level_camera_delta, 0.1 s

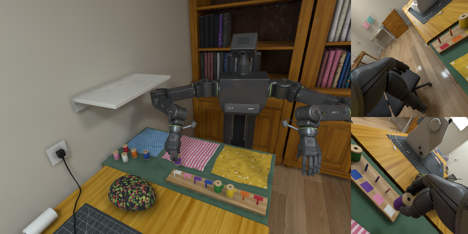R -44 558 694, 0 100 1, -34 1 -94, 24, tips 13 17 105, 21 54 106, 6 53 106, -8 36 47, -18 35 43. L 454 549 587, 0 100 0, 28 0 96, 81, tips 13 10 103, 18 -89 104, 3 -90 105, -11 -90 102, -24 -88 86. Base. Camera 673, -4 45 89, 100 9 0

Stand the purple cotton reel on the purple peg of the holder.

R542497457500492500485t501516496i499492498m499492497r500499500l500500500 L500500500 B500500500
